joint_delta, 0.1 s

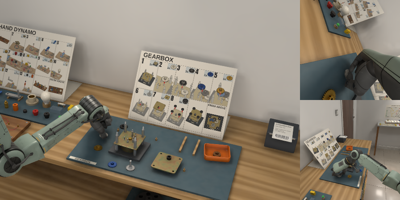R joints 31 6 98 24 -68 -65, 581 -218 877, 18 -30 -94, 90 43 3, 0, tips 22 44 129, 25 67 130, 8 53 89, -13 49 79. Torso joints 735. Camera -777 -712 1944, 83 19 -53, 25 -97 4

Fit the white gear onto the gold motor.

R500500504499497502501t501505497i501496498m500499496r500500497
